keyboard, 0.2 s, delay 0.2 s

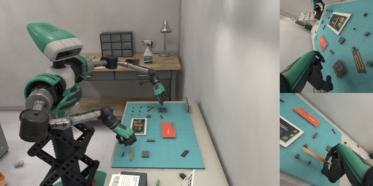R -94 704 937, -1 100 0, 99 1 -11, 0, tips 18 35 106, 19 55 108, 7 44 65, -10 41 58, -22 41 52. L 131 683 1371, 44 90 -3, 7 0 100, 31, tips 16 -15 108, 16 -79 109, 6 -43 74, -10 -40 66, -21 -39 59. Base. Camera 752, -2 40 92, 100 4 0

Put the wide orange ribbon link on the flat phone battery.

R> d14 w39
